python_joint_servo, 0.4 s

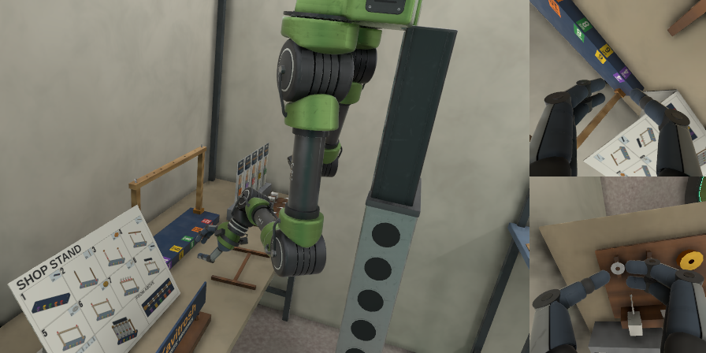R joints 62 13 64 -29 -42 -136, 295 -701 28, 0 -5 -100, 0 100 -5, 19, tips 0 -19 130, 12 18 130, -12 18 131. L joints -52 -13 102 -31 -95 15, 407 19 116, 78 -8 -62, -39 72 -58, 34, tips 0 26 146, 12 -25 147, -12 -25 147. Torso joints 692. Base. Camera -105 1002 794, 30 -89 -36, -93 -35 10
right.servo_j([1.075, 0.236, 1.121, -0.510, -0.737, -2.371])
right.gripper.move(0.019)
right.move_thumb(0.000, -0.019, 0.130)
right.move_index(0.012, 0.018, 0.130)
right.move_middle(-0.012, 0.018, 0.131)
left.servo_j([-0.913, -0.227, 1.782, -0.543, -1.657, 0.259])
left.gripper.move(0.034)
left.move_thumb(0.000, 0.026, 0.146)
left.move_index(0.012, -0.025, 0.147)
left.move_middle(-0.012, -0.025, 0.147)
torso.move(0.692)
base.move(0.000, 0.000, 0.000)

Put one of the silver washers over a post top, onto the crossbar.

right.servo_j([1.077, 0.251, 1.060, -0.528, -0.692, -2.351])
right.gripper.move(0.020)
right.move_index(0.012, 0.017, 0.130)
left.servo_j([-0.912, -0.228, 1.782, -0.543, -1.656, 0.259])
left.move_index(0.012, -0.026, 0.147)
left.move_middle(-0.012, -0.025, 0.146)
